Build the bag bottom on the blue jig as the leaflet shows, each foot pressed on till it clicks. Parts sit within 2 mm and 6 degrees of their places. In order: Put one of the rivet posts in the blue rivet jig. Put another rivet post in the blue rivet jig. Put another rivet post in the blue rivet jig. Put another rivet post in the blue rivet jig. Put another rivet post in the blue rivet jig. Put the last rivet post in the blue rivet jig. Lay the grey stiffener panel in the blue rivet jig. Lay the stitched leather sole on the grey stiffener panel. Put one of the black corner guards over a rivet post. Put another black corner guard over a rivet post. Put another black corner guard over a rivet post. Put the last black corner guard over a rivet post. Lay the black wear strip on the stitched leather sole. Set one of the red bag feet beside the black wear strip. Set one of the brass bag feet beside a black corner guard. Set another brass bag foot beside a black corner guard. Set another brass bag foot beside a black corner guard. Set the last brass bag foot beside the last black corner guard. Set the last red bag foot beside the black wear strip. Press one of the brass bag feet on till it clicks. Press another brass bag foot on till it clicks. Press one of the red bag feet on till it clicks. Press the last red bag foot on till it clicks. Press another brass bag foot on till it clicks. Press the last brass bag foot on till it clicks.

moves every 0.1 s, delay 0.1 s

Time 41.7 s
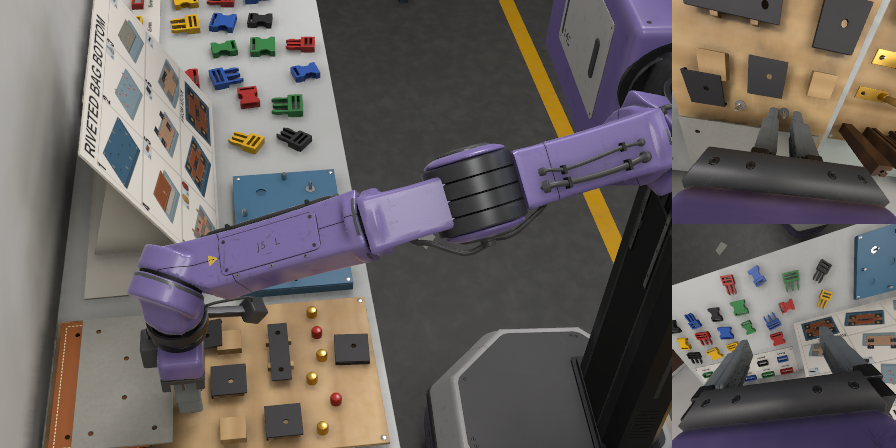C545 R465690576500600500505500400094e546617589 L459745415500600500512500401020e538663423

L500506500
hold
hold
L500500500500500500480
hold
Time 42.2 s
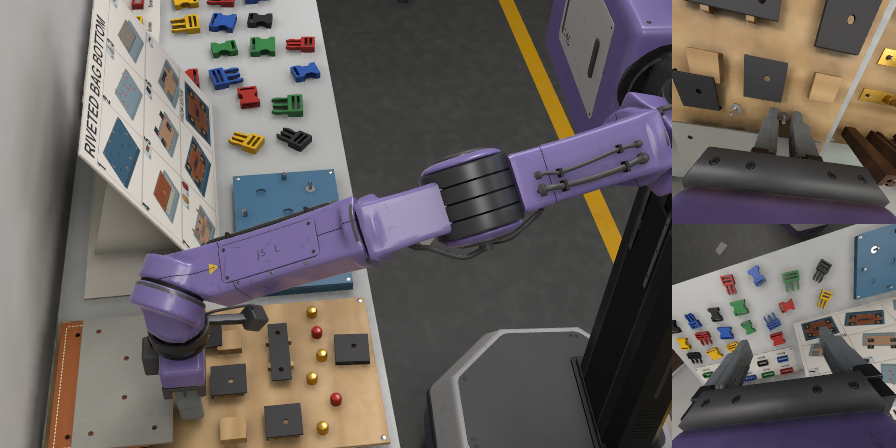C545 R465690576500600500505500400094e546617589 L459748415500600500512500401014e538665423

hold
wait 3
L500490501
L501480504
L506471519500500501500
L513472537500500501500e511462489
